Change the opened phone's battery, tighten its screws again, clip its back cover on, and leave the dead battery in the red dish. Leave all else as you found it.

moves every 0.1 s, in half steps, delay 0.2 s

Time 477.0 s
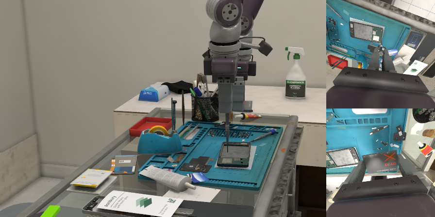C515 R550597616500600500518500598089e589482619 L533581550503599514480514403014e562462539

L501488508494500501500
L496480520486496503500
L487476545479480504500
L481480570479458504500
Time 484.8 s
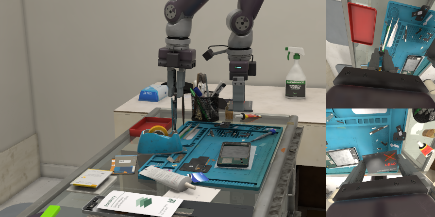C515 R550598617500600500518500598089e589482619 L506590619493600498594505467014e556496582

hold
L502502498
hold
hold
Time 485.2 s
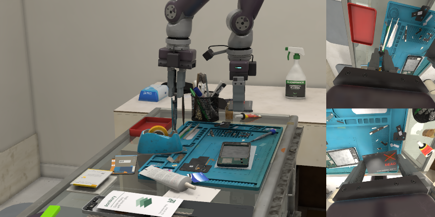C515 R550597617500600500518500598089e589482619 L506590619493600498594506467014e556497582

L502498498
L502494498
hold
hold
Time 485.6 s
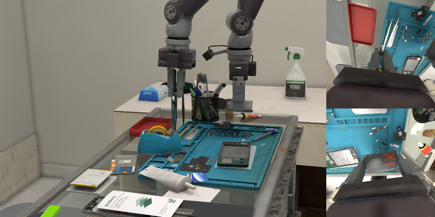C515 R550598617500600500518500598089e589482619 L506589619493600498594505467014e556496582

hold
L502500498
hold
L502502498
L502502498
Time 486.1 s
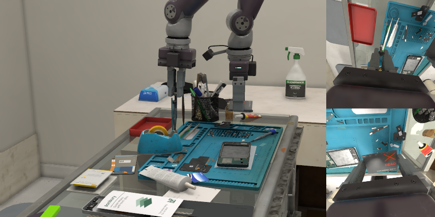C515 R550597617500600500518500598089e589482619 L506589619493600498594505467014e556496582

L504502498
hold
hold
L502502498
hold
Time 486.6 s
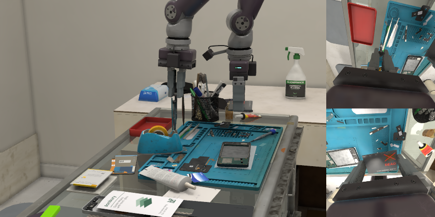C515 R550597617500600500518500598089e589482619 L506590619493600498594506467014e556496582

hold
L502498498
L502494498
hold
L502496496
hold
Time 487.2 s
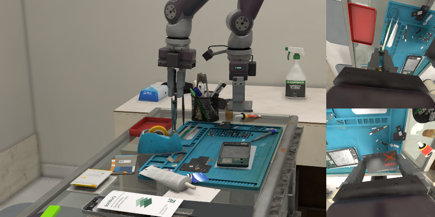C515 R550598617500600500518500598089e589482619 L506589619494600498594505467014e556496582

L502498498
L502500500
L502502500
L502502498
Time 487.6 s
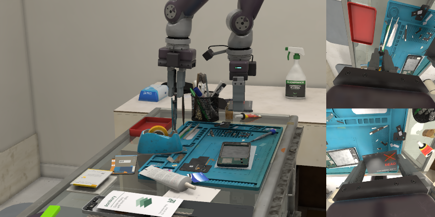C515 R550597617500600500518500598089e589482619 L506589619493600498594505467014e556496582

L502502498
hold
hold
L502500498
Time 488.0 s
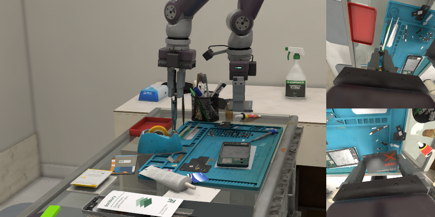C515 R550597617500600500518500598089e589482619 L506590619493600498594505467014e556496582

L502496498
hold
L502494498
hold
hold
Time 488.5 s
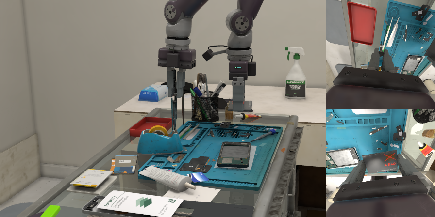C515 R550598617500600500518500598089e589482619 L506589618494600498594505467014e556496582

hold
hold
L506498503
L508498505
hold
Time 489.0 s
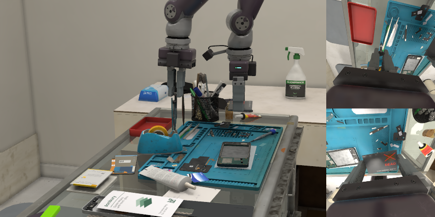C515 R550598617500600500518500598089e589482619 L506589619494600498594505467014e556496582

hold
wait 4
L504500498
L504502498
L502502498
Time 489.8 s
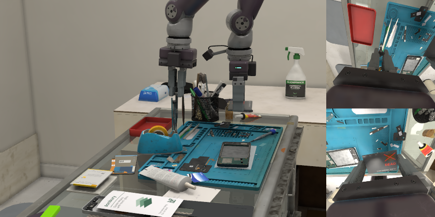C515 R550598617500600500518500598089e589482619 L507589619493600498594505467014e556496582

L502502498
L502502498
hold
hold
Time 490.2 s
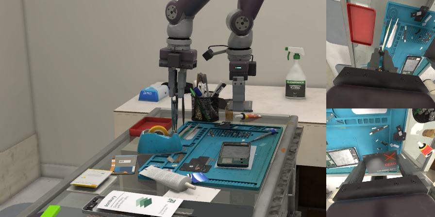C515 R550598617500600500518500598089e589482619 L507590619493600498594505467014e556496582

hold
L502500500
L502504500
L502504498
L502504498
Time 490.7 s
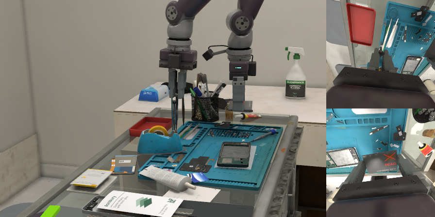C515 R550597617500600500518500598089e589482619 L507591619494600498594505467014e556497583

hold
hold
hold
L502498498500500500517
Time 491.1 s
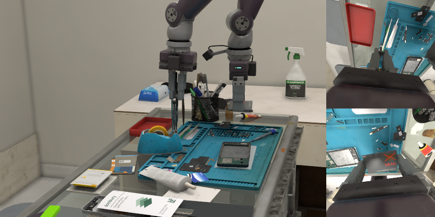C515 R550598617500600500518500598089e589482619 L507591619494600498594505467014e556497583

hold
hold
hold
L502488498
L502470498
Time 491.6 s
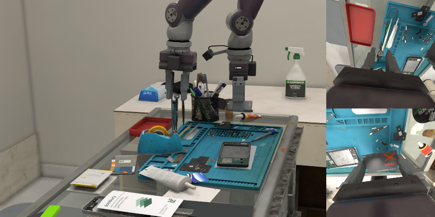C515 R550598617500600500518500598089e589482619 L507591619494600498594505467031e556497583

L500454496500502502500
L495444487500506502500
L485452472502514504540
L473474453501524506540
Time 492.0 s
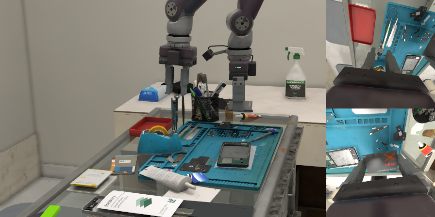C515 R550598617500600500518500598089e589482619 L506585619493600498594506466031e557492581

L464492440501532508540
L459498435501536510523
L459496435499536512500
L461498434499534512500
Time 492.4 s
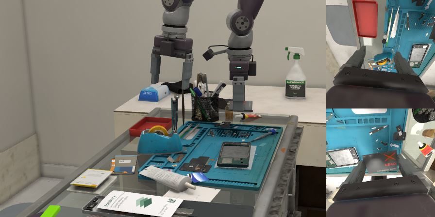C515 R550598617500600500518500598089e589482619 L499580607487599502583512446094e555486574

L463500434497534510500
L461504434497536508500
R496488498500500502500 L461506434495536508500
R483472492502502504500 L461508432495534510500
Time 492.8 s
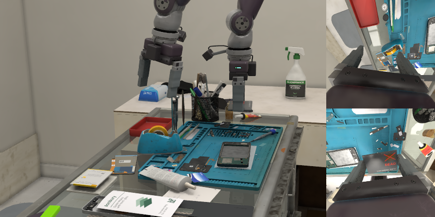C515 R550597617500600500518500598089e589482619 L491581595481598504568516429094e551484565

R461452488503506508500 L461506432495534510500
R437434487505508515500 L463506434493536509500
R416432495504510517500 L461506434493536509500
R399444507506510519500 L461506434493534509500
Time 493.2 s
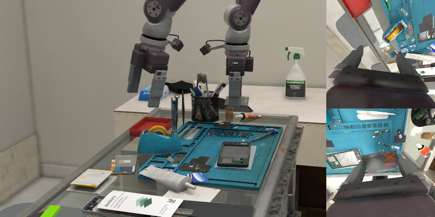C515 R544591615496600501521499598089e590478617 L482583581477597507547517413094e547485557

R391462521506510521500 L459506433493534509500
R388474532504510521500 L461508434493536509500
R391482543504510519500 L461508434493536511500
R396488553504508517500 L463510434491534511500
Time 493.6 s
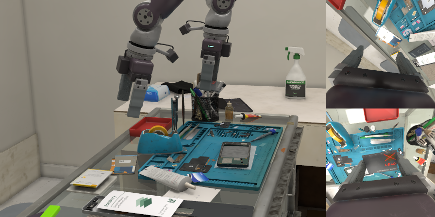C515 R523581617484598506528499596089e585481618 L473584568473596509522515404094e543489549

R406498556503504514500 L463514436489534509500
R416508556501504510500 L463522434489534507500
R431524547501502508500 L463530434489534507500
R448540535 L463538432489534507500
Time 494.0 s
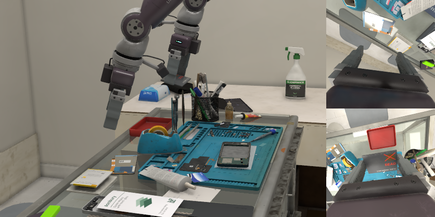C515 R501579628475597509533500595089e576493623 L464588554470595511495510401094e539496540

R465552523502500504500 L466540438489530505500
R476558514 L475544451489524505500
R483556508 L485540468494518503500
R487546507 L495536485
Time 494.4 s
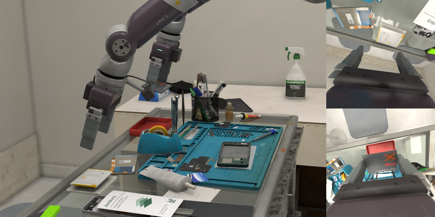C515 R490588634473596510533500594089e570508626 L456596540469594512472503404094e535511533

R493528505 L502522498498502502500
R502512504 L504510502
hold
hold
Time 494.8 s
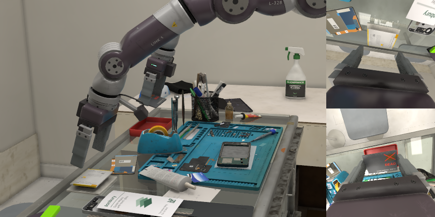C515 R487596635473596510533500594089e568516626 L454603537469594511466500406094e535518532

R504498500
hold
hold
hold
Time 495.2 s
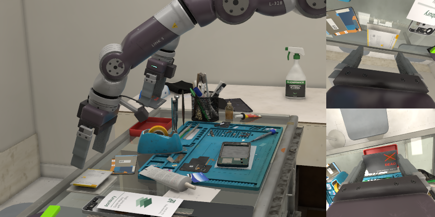C515 R487597635473596510533500594089e568517626 L454603537469594511467500406094e535518532

hold
L506496501
hold
R506496501
hold
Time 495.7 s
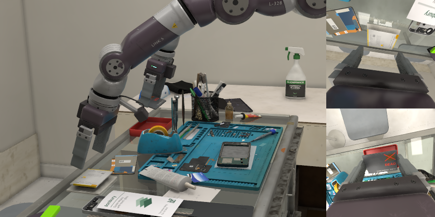C515 R487597635473596510533500594089e568517626 L454603537469594511467500406094e535518532

hold
hold
R504516502 L504510502
R504534502500500502500 L502524502
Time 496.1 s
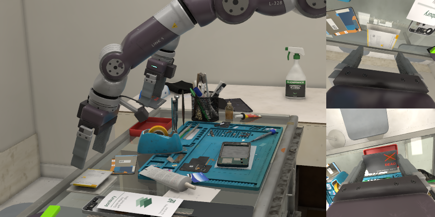C515 R487597635473596510533500594089e568516626 L454603537469594511467500406094e535518532

R506550503 L502534502
R504556502502500504500 L502532502
R506552501 L502526502500498502500
R506542501 L504516502
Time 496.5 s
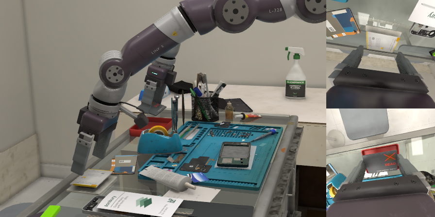C515 R487606635472595510533500594089e568524626 L453610538469594511467500406094e535525532

R506526501
R504518502
R504510500
R506510501
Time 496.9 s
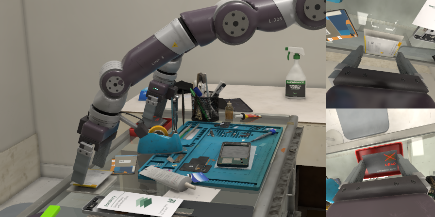C515 R487613635471595510533500594089e568531626 L453612538468594511467500405094e535528532

R506508501
R504506502
hold
R506504503
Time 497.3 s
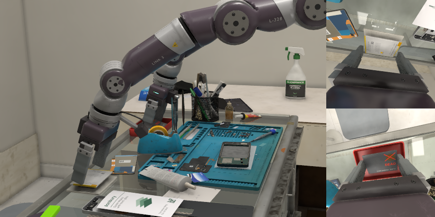C515 R487615635471595510533500594089e568533626 L453612538468594511467500405094e535528532

hold
hold
hold
hold
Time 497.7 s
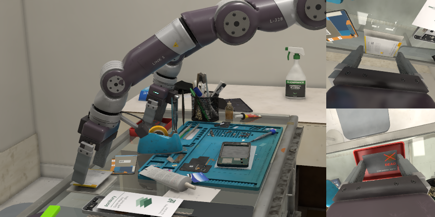C515 R487615635471595510533501594089e568533626 L453612538468594511467500405094e535528532

L504496502
hold
hold
L506496503
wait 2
R506504501502502500507 L504502502
L502504500
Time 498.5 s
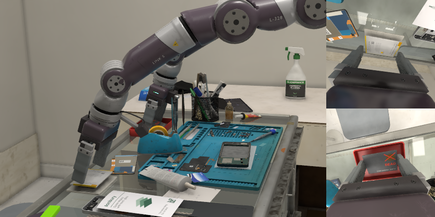C515 R487615635471595510533501594089e568533626 L454612538468594511467500405094e535527532

L502504500
R506504501500500500507 L502502500
hold
hold
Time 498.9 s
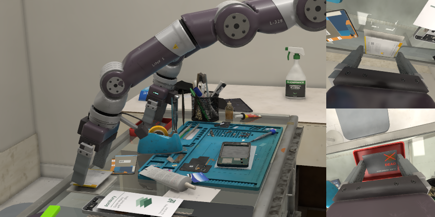C515 R487615635471595510534501594090e568534626 L453613538468594511467500406094e535530532

hold
R508500501502500500510 L506498501500500500497
hold
L506496503500500500497
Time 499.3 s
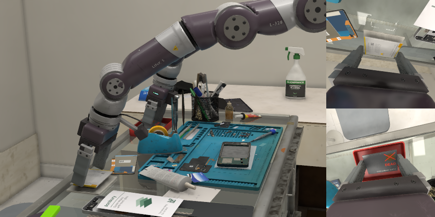C515 R487616635471595510534501594094e568534626 L453613538468594511467500405094e535530532

hold
hold
R504494502 L504494500
R504486502 L504490500
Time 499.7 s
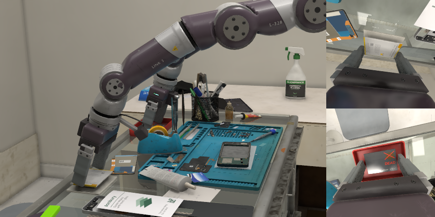C515 R487616635471595510534500594094e568533626 L453614538469594511467500405090e535530532

R506474501 L506480501
R506460501 L506472501
R506446501 L508470501
R506438503 L506474501
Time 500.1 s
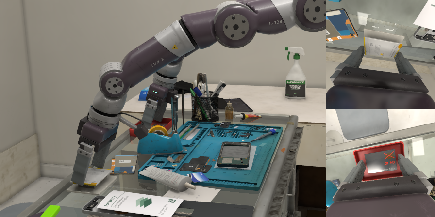C515 R487613635471595510534500594094e568528626 L453611538468594511467500405090e535527532

R506448501 L504482502
R504466500
R504484500
R504492502
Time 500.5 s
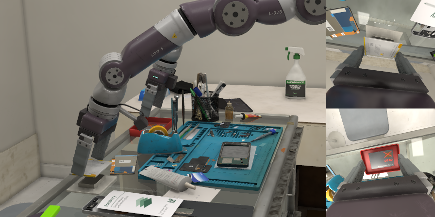C515 R488602635470595510534500594094e568519626 L453607538468594511467500405090e535524532

L506496501
hold
hold
hold
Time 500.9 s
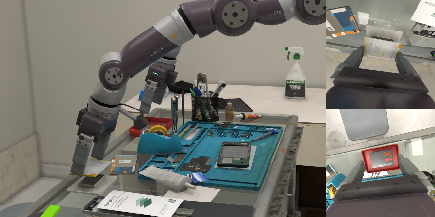C515 R487601635471595510534500594094e568518626 L453608538468594511467500405090e535523532

hold
R508478499 L517486508500494500494
R512456497 L535474516500488500500
R521424496 L559456528500480500500
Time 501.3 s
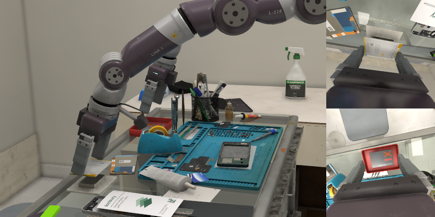C515 R488600635471595510534500594094e569517626 L454607538468594510469500405090e535521533

R531408493500500498500 L581448537500474500500
R552410481499500494500 L592448542500476500500
R574434468497500490500e517454494 L596458544500484498500e529406533
R593464457495500487500e538420482 L598472544500496498500e516450520
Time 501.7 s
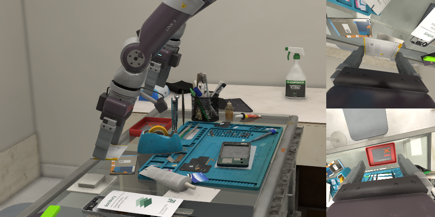C515 R494584633471595510534500594094e573498625 L468598545466594505484500401090e540496538

R603488455494500485500 L600482545500506498500
R611502453494500483500 L604490547500510498500
R609506455494500481500 L603492549500512498500
R611508457494500481500 L601498549500516498500
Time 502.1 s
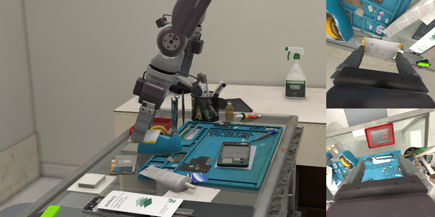C515 R513579624480598507534500594094e582483621 L489594554466594506483500401090e548482544

R611510457492500479500 L603502549500518498500
R611512457490504481500 L605506549500518498500
R607516459488510483500 L603508551500520498500
R586524469481528486500 L603514551500522498500
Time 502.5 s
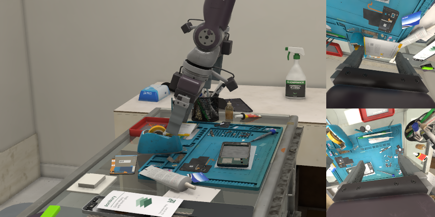C515 R535582615492600502535501594094e589475618 L510594563467594509472499404090e555476550

R560530480473548491500 L601522549500522498500
R533534493469558493500 L592526546502520498500
R514534501469562493500 L576526538502516498500
R504532502469562491500 L553528528500502498500
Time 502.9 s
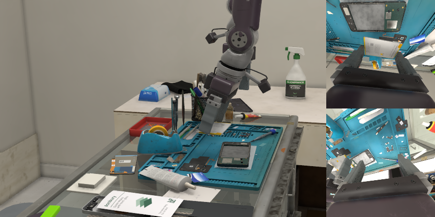C515 R549587610497599487561512579094e592475620 L530598572469594514458500409090e560476558

R502530502467562490500 L537528516500484498500
R504530502467560487500 L523524510500474500500
R506530503467558485500 L517520508500474500500
R506530503468558481500 L514518505500476500500
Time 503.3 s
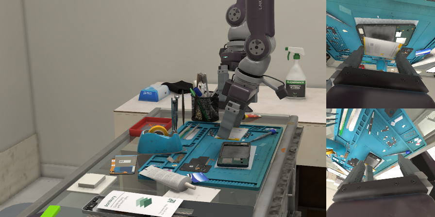C515 R549594610494594467589520540094e590481627 L538604576469594511465500406090e562480566

R504530504468556479500 L512514503500480500500
R504528502468550479500 L508508503500488502500
R504524502472544481500 Le482502516
R504518500480532484500
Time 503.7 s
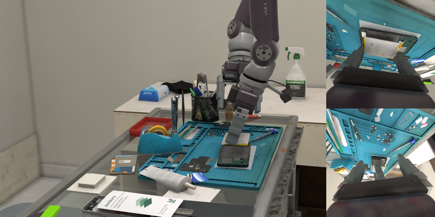C515 R549600611490585449599510498094e587490634 L540607577467594506479499402090e563483570

R504510500485522488500 Le481498508
hold
R502500500
R502498498500500500500
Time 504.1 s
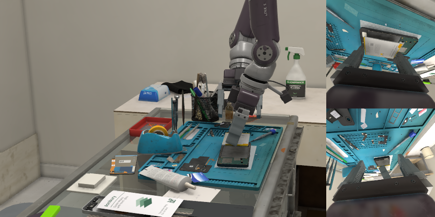C515 R549603611488580441598500480094e586495638 L540607577467594506479499402090e562483572

R502498498
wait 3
R500500498 L500500498
L500500496
R500500498
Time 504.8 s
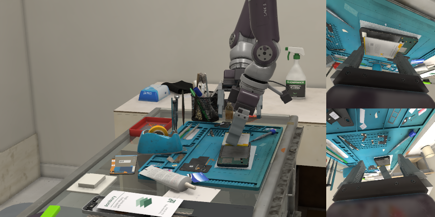C515 R549603611488580441598500480094e586495638 L540607577467594506479499402090e561484572

hold
hold
hold
L500512498
L498526496
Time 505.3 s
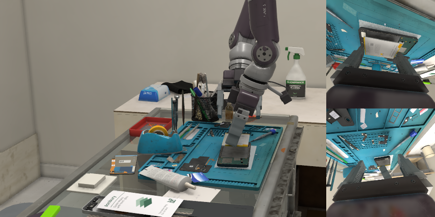C515 R549604611488580441598500480094e586495638 L540607576467594506479499402090e561484571

L498528496
L500520498
L502510498
hold
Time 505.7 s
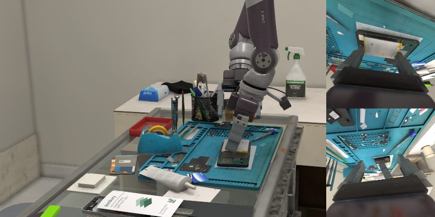C515 R549604611488580441598500480094e586495638 L540612576467594506479499402090e559489572

L502498500
hold
hold
hold
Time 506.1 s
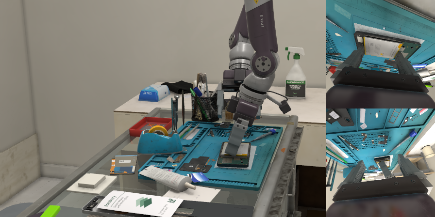C515 R549604611488580441598500480094e586495638 L540613576467594506479499402090e559490572

hold
L502498500
hold
hold
L502498500
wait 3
L502498498502500500490
L502500498
L502502498500500500500
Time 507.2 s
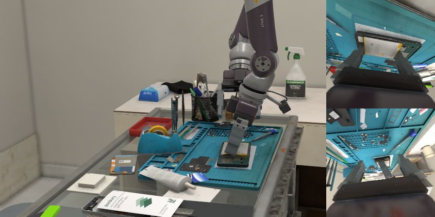C515 R549604611488580441598500480094e586495638 L540613576467594507479500402090e559490572

hold
hold
L502498500500500500510
hold
